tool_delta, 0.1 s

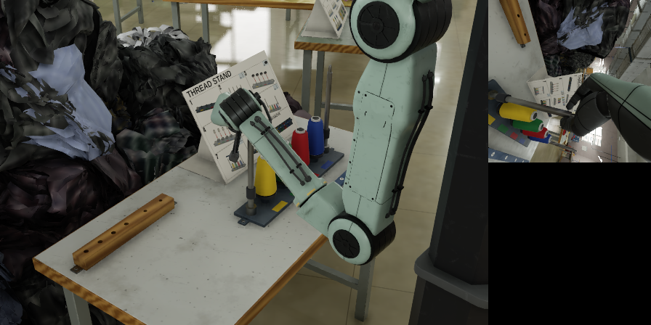R 2 656 1278, 51 58 63, -77 -1 64, 10, tips 20 35 149, 21 77 150, 7 52 90, -13 48 80. Camera 1695, -1 51 86, 100 1 0

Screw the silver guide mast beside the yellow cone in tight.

R502500500495482498501t500500500i500500500m500500500r500500500
